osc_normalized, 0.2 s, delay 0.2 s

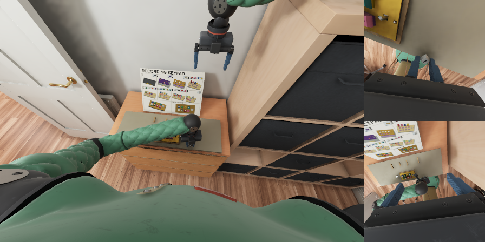R 637 -63 460, 0 0 -100, 0 -100 0, 110. L 455 -13 45, -14 -3 -99, 18 -98 0, 24. Camera 133 6 803, 54 5 -84, 10 -100 0

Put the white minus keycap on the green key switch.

[0.001, 0.002, 0.000, 0.000, 0.000, 0.000, -1.00, 0.053, 0.293, 0.046, -0.004, -0.002, -0.362, 0.60]
